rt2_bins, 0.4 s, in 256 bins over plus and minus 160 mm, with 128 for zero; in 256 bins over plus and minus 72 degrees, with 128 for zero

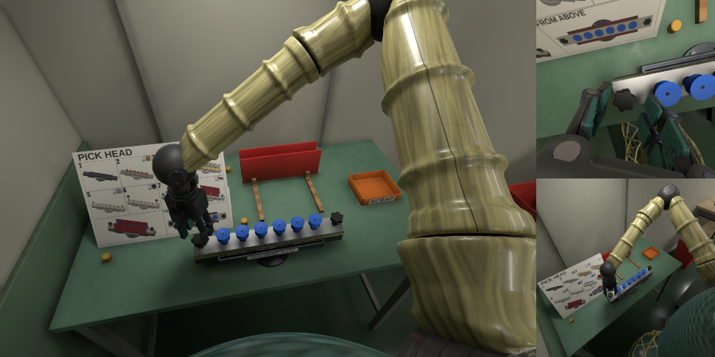R 566 -5 998, 0 0 -100, -64 -77 0, 49. Base. Head -22 44. Camera 126 -30 1576, 67 -27 -69, -37 -93 0

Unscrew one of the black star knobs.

0 127 130 110 127 128 128 234 128 128 128 128 128
